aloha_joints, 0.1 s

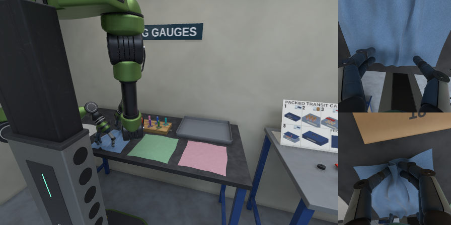R joints -34 5 96 31 -76 127, 428 77 7, 0 -1 -100, -7 -100 1, 16, tips 0 -16 144, 12 15 146, -12 18 146. L joints -28 -33 129 35 -78 116, 233 72 18, 0 1 -100, 0 -100 -1, 83, tips 0 50 146, 12 -49 147, -12 -51 147. Torso joints 696. Base. Camera -465 -545 577, 89 26 -38, 28 -96 1
[-0.491, -0.571, 2.254, 0.609, -1.363, 2.028, 0.66, 0.000, 0.050, 0.146, 0.012, -0.049, 0.147, -0.012, -0.051, 0.147, -0.592, 0.081, 1.670, 0.541, -1.320, 2.214, 0.12, 0.000, -0.016, 0.144, 0.012, 0.015, 0.146, -0.012, 0.018, 0.146, 0.696, 0.000, 0.000, 0.000]

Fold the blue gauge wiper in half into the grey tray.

[-0.501, -0.569, 2.247, 0.605, -1.351, 2.041, 0.58, 0.000, 0.045, 0.146, 0.012, -0.045, 0.147, -0.012, -0.048, 0.147, -0.592, 0.081, 1.666, 0.541, -1.317, 2.212, 0.15, 0.000, -0.017, 0.145, 0.012, 0.017, 0.147, -0.012, 0.019, 0.146, 0.695, 0.000, 0.000, 0.000]
